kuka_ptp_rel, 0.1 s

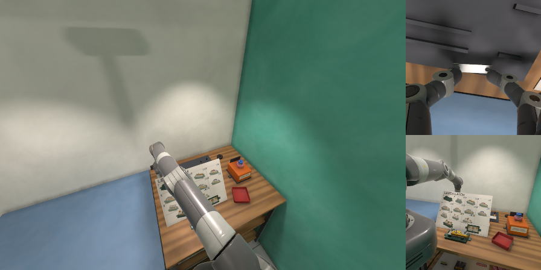R joints -31 81 -20 31 1 84 150, 746 353 53, -3 6 -100, -91 -41 0, 36, tips 0 -29 176, 30 113 167, 0 30 178, -30 113 166. Torso joints 817. Base. Camera 28 143 906, 82 -13 -56, -15 -99 0

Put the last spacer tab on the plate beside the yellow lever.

PTP_REL {A1 -0.12, A2 -1.17, A3 -0.12, A4 0.88, A5 -0.19, A6 0.44, A7 -0.34}
GRIP(21.4)
SET_index({index_x 0.0, index_y -1.9, index_z 1.3})
SET_ring({ring_x 0.0, ring_y -2.5, ring_z 1.3})
